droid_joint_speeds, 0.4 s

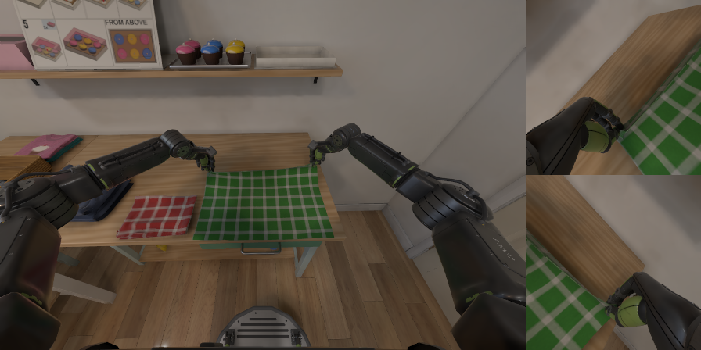R joints 68 33 -67 65 61 -57 14, 661 -218 924, -3 -1 -100, 96 28 -3, 0, tips 17 42 124, 22 51 126, 8 48 125, -12 47 122, -27 49 109. L joints 76 42 -85 79 62 -53 33, 623 224 926, -3 1 -100, -98 20 3, 0, tips 16 -47 122, 27 -54 126, 4 -52 125, -12 -47 122, -27 -49 109. Torso joints 460. Base. Head 0 46. Camera 106 0 1430, 69 0 -72, 0 -100 0

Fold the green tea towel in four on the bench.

[0.03, -0.09, 0.02, -0.19, 0.05, 0.03, -0.14, 1.00, 0.000, 0.000, 0.000, 0.000, 0.000, 0.000, 0.000, 0.000, 0.000, 0.000, 0.000, 0.000, 0.000, 0.000, 0.000, 0.00, -0.08, 0.02, -0.16, 0.05, 0.03, -0.10, 1.00, 0.000, 0.000, 0.000, 0.000, 0.000, 0.000, 0.000, 0.000, 0.000, 0.000, 0.000, 0.000, 0.000, 0.000, 0.000, 0.000, 0.000, 0.000, 0.000, 0.00, 0.00]
